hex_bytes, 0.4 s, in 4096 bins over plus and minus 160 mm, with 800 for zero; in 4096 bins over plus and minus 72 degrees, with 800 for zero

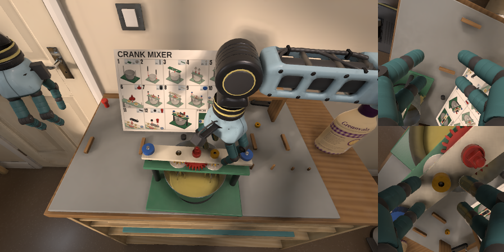R 76 371 239, 2 100 1, -69 0 72, 43, tips 18 -30 131, 19 29 131, -19 28 131, -19 -29 131. L -322 303 289, 0 100 0, -34 0 94, 38, tips 19 27 131, 19 -27 131, -19 -27 131, -19 27 131. Base. Head 0 50. Camera 1428, 0 77 64, 100 0 0

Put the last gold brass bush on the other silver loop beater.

5FF8236C57FB7A97A79FC80080080080080080080080C806800800800800800800800800800AA1800800800800800800800800800800800800800800800800800
